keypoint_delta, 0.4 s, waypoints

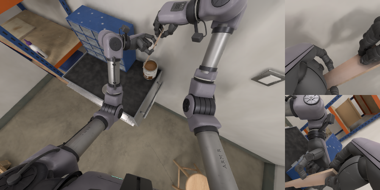R 75 303 392, -15 93 33, -90 -27 34, 0, tips 15 38 124, 21 54 125, 5 53 126, -11 48 121, -29 49 109. L 63 386 398, 86 40 -31, -27 -15 -95, 16, tips 15 -25 108, 23 -67 110, 5 -45 63, -12 -42 56, -28 -40 51. Base. Camera 1669, 0 93 36, 100 0 0

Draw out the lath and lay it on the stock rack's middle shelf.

R463511426458487512468484508t503523491i499489496m500489494r500500500l500500500 L440481431486540526477535498t502488496i499513494m500500500r500500500l500500500 B500500500
